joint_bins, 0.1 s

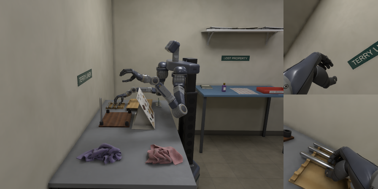R joints 96 41 -89 91 48 -33 8, 526 -403 833, 38 16 -91, 91 -25 34, 24, tips 16 27 125, 21 65 126, 4 67 125, -13 68 121, -28 70 110. L joints 66 53 -46 112 38 -34 14, 579 319 1246, 92 -8 -38, -37 3 -93, 34, tips 15 -22 124, 21 -71 126, 4 -71 125, -12 -72 122, -27 -74 109. Torso joints 564. Base. Camera 821 1857 1508, -24 -94 -24, -97 24 0

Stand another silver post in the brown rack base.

128 128 128 128 128 128 128 37 128 129 128 128 127 128 128 127 128 128 127 128 128 126 128 128 128 128 128 128 128 128 89 128 128 128 128 128 128 128 128 128 128 128 128 128 128 128 128 128 128 128
